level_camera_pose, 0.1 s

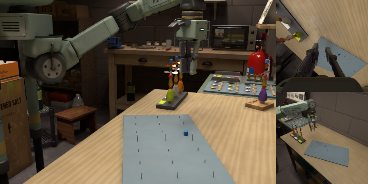R 164 141 857, 0 100 0, 54 1 -84, 22. Base. Camera 310, 0 25 97, 100 0 0
R541535464500600500554501416022 B500500500

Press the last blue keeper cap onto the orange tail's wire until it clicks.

R538540452500600500567500425022
